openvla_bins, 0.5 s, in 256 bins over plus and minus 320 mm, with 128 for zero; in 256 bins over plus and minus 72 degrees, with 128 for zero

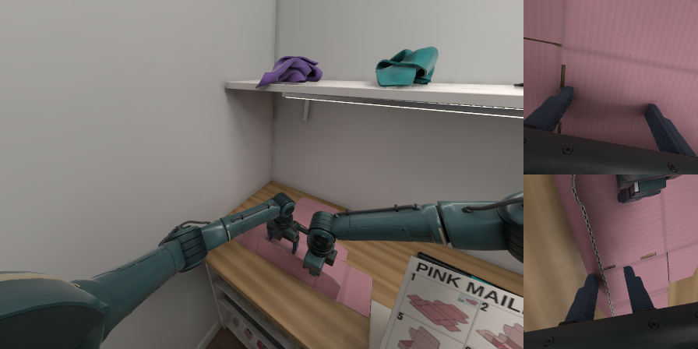R 168 286 548, 10 77 63, 54 -58 61, 34. L 80 267 680, 6 82 57, 81 30 -51, 95. Base. Head 19 31. Camera 591, 0 -86 -51

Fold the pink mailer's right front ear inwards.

121 128 104 128 128 128 59 128 128 128 128 128 128 220 128 128 128 128 128
